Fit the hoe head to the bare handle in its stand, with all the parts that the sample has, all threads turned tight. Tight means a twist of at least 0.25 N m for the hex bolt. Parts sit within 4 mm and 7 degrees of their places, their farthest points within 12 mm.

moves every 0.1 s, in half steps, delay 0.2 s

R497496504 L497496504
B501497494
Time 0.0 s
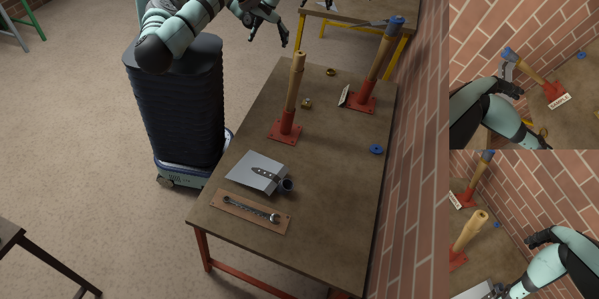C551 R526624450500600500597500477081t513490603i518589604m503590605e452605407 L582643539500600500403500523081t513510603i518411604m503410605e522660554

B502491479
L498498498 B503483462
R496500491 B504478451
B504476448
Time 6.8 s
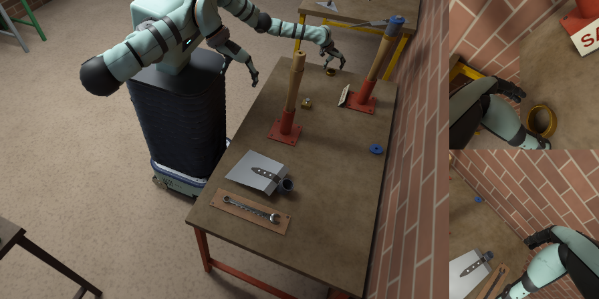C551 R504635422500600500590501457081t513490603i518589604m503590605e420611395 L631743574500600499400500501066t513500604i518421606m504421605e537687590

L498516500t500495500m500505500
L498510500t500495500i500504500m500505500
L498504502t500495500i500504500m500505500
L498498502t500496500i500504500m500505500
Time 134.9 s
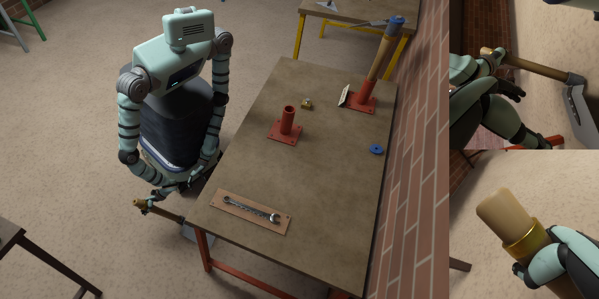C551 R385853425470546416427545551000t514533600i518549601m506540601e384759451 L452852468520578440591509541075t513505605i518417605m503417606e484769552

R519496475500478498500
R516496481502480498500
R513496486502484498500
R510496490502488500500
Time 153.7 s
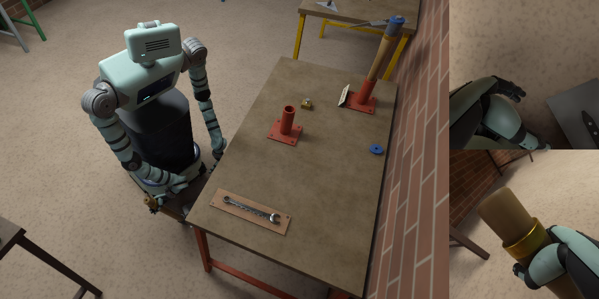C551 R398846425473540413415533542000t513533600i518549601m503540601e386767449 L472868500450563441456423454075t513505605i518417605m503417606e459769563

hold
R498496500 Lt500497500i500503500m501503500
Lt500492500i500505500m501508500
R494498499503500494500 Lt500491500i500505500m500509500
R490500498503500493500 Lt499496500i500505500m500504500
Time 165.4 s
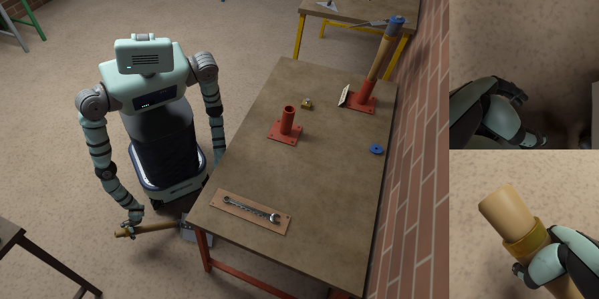C551 R366879405507575434443557559000t514532600i517549601m505540602e361765437 L471868468436563457445423469055t513495605i518427606m504427605e477769532

R502496502500498498500i500490497m500493496 L509498514502480500500t500497500m500505500e510498510
R502494502498496498500 L514500521504472499500t500498500i500503500m500505500e499496516
L516500523504468499500t500498500i500503500e491498517
R500496500497496495500m499495498 L518500524504466501500i500504500e495498515
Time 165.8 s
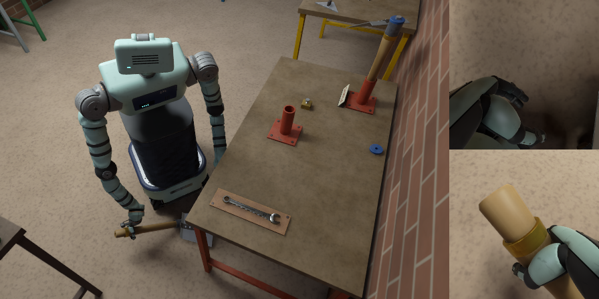C551 R367879405508575434442558558000t514532600i517549601m506539601e360765437 L474868471442564450450424460048t513491605i518430606m504432605e478769535

R500496500495494495500 L518500524506466499500t500498500e499496514
R500494500493494497500 L518500524506466499500t500501500i500500499m500501500
R502494500491494494500 L518502524504466499500t500494499i500504499m500503499
R502494500491492494500 L518502524504466499500t500498500i500501500m500501500
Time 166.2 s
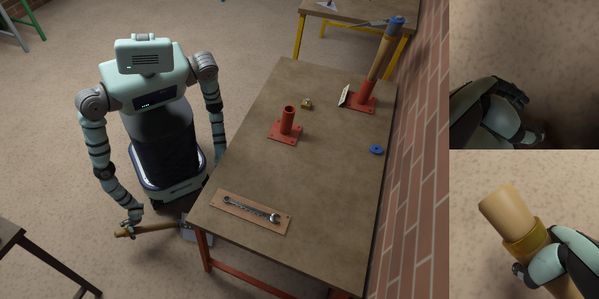C551 R367879405511572432442561555000t514532600i518549602m506540601e359765437 L478869476457567439462426445043t513490605i518434606m504434605e476768539

R500494500491492494500 L518500524506468499500t500494499i500505500m500502500
R500496500493494497500 L516500523506466501500t500501500i500499500m500499500
R500496500494494497500 L518500524504466501500t500501500
R502494502494494497500 L516500521504468499500
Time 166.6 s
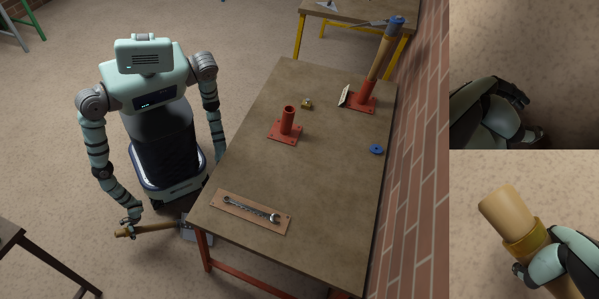C551 R367879404516567428442566548000t514532600i518549602m506540602e357765438 L483870481474569433479428434037t513485604i518437605m504436605e471767541

R500494502496496497500 L515500519504472499500
L511500514504478499500
Rm498494497 L506500509502484498500
R500496500 L503498507502492500500
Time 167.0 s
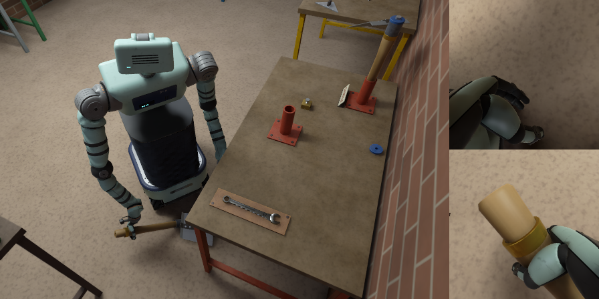C551 R368878405518565426442568546000t514532600i518549602m506540602e356765438 L487870485489572431493430429040t513487605i518435605m504435605e468767542

hold
hold
R500496502500498498500
hold
L500498498
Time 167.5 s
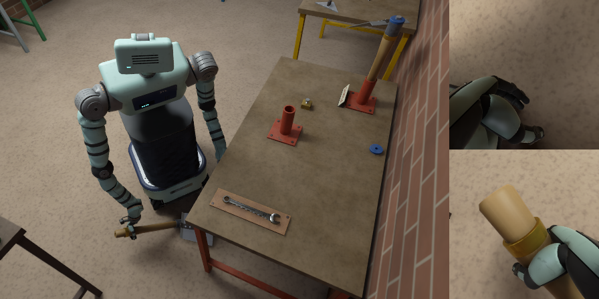C551 R367878404518565426442568545000t514532600i517549602m502540601e357766438 L487870486491572432496431428040t513487605i518435605m504435605e467767542

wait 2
L500498500
R502496502t500526487m502493497 B500500499
R506496503500496498500 B501500497
R509496504 B503499495
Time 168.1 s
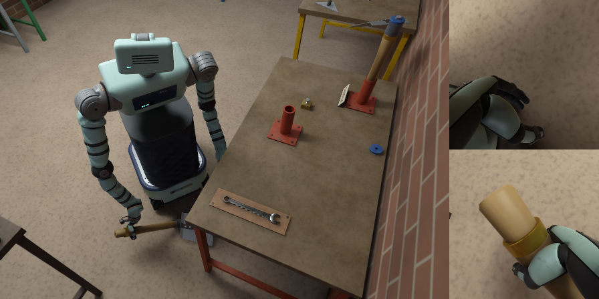C551 R367878404518565426442568545000t514532600i517549602m502540601e357766438 L487871485491572431496431428040t513487605i518435605m504435605e467767541

R513496505500496498500 B504499492
R517496507501494496500 L500498500 B505499489
R521496508501492496500 B506499487
R523498509500492498500 B507498485
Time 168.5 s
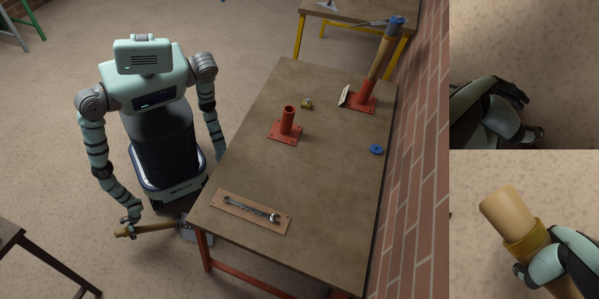C551 R367878404518565426442568545000t513532600i517549602m502540602e355766438 L487871482489572432494431428040t513487605i518435605m504435605e468767538

R526496511500492498500 B508498483
R528496512500492498500 B509498482
R530496512500490498500 B509497480
R532496512500490498500 B509497479
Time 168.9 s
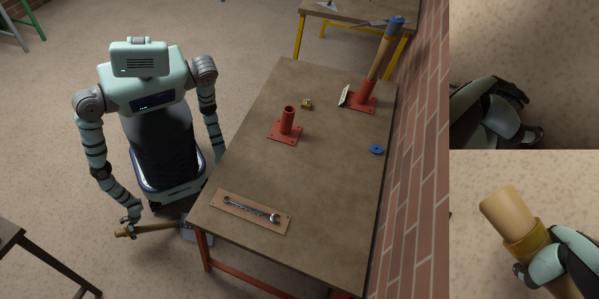C551 R368878405519565426442568545000t513532600i517549602m502540602e354766438 L485871475486572432491431428040t513487605i518435605m504435605e469767531

R532498512500490498500 B510497478
R534496513500488498500 B511497478
R534496513502488498500 B511497478
R534498515502490498500t499526487m502492496 B510498477
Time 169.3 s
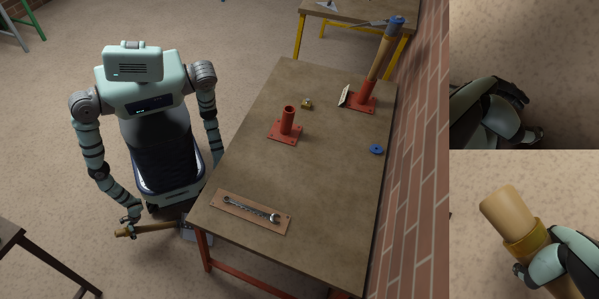C551 R367878405519565426442568545000t513532600i517549602m502540602e353767438 L483871466482572433487431429040t513487605i518435605m504435605e470767524

R532498514500490498500 B510498478
R532496512500490498500 B510497479
R528496512500490498500 B509497480
R526496511500490498500 B508498481
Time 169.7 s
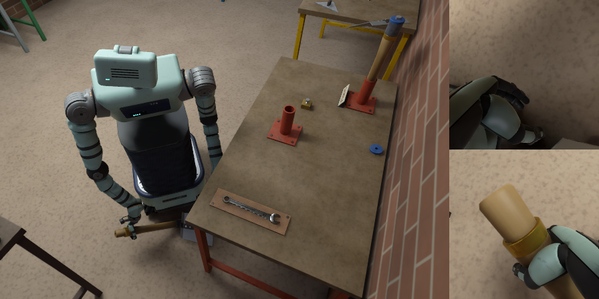C551 R368878405519565426442568545000t513532600i517549602m503540601e351767437 L479871456478572435482431430040t513487605i518435605m504435605e470767514

R524496511500492500500 B508498483
R521496508500492500500 B507498485
R519496508502492498500 B506498487
R515496507502494498500 B505499489
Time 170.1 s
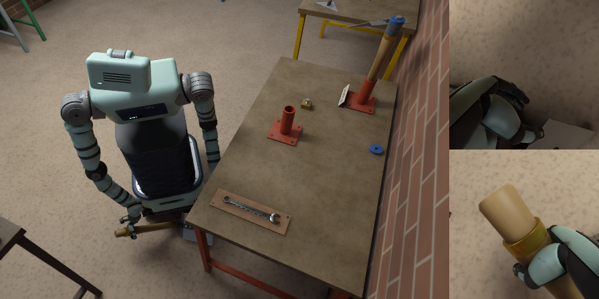C551 R368878405519564426442568545000t513532600i517549602m503540601e349768438 L475871446473572436477431431040t513487605i518435605m504435605e470767505

R509496506500494500500 B504499491
R507496503 B503499494
hold
R500496502
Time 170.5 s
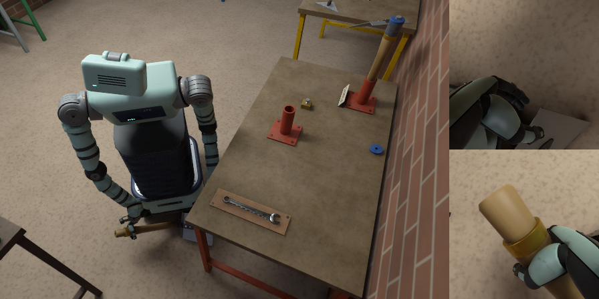C551 R367878405519564426442568545000t513532600i517549602m503540601e349768438 L473871442471572437475431432040t513487605i518435605m504435605e470767501

hold
hold
R500496500500498498500 L496508501
L493520503
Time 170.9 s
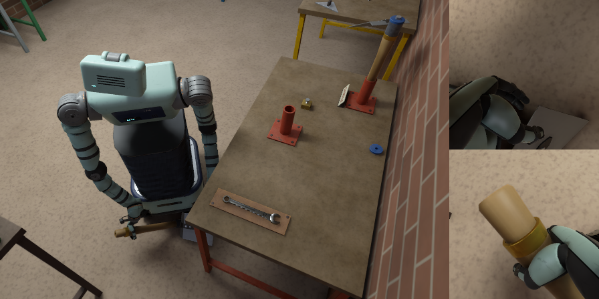C551 R368878405519564426442568545000t513532600i517549602m503540601e349768438 L473871442471572437475431432040t513487605i518435605m504435605e469767501

R500496502 L491524504500502502500
L491524502
L492524498502502500500
L491522496
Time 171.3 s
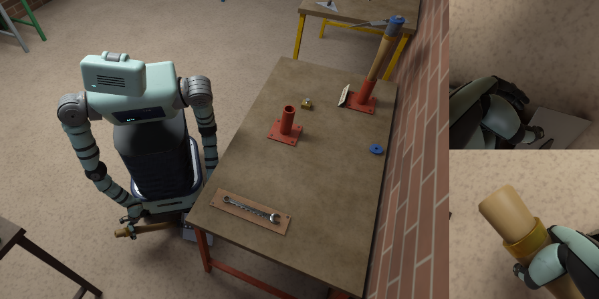C551 R368878405519564426443569545000t512532600i517549602m503540601e349768438 L471876442470572437475431432040t513487605i518435605m504435605e470769496

L491520492
L491520486
L491520484
L493518484
